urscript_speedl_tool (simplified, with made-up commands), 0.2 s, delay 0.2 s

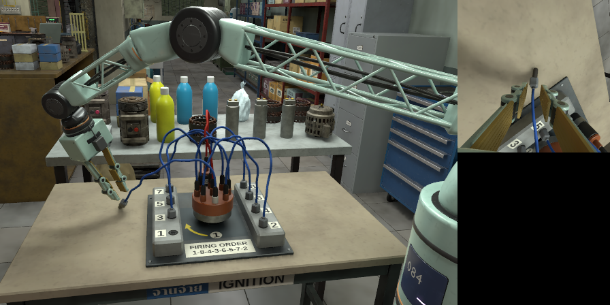R -350 561 1119, 33 92 20, 46 -34 82, 31. Base. Camera 655, 1 35 94, 100 -3 0

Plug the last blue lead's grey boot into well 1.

speedl(in_tool([0.006, -0.010, 0.089, -0.24, -0.02, -0.17]), a=5)
rq_move(210)
set_base([0.000, 0.000, 0.00])
